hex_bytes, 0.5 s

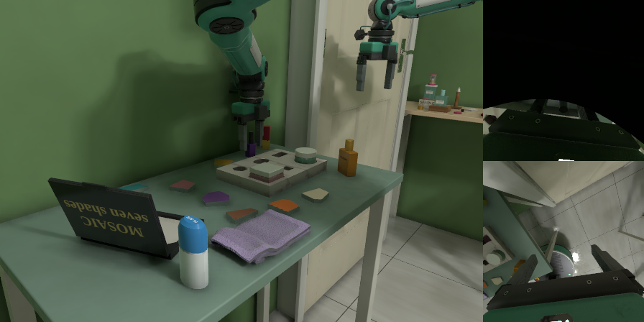R 389 109 1053, 0 100 0, 85 0 52, 110. L 30 267 977, 1 100 0, 69 -1 72, 54. Camera 304, 0 31 95, 100 -1 0

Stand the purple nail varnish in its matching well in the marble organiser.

8008008008008008000008097F880C800800800C93
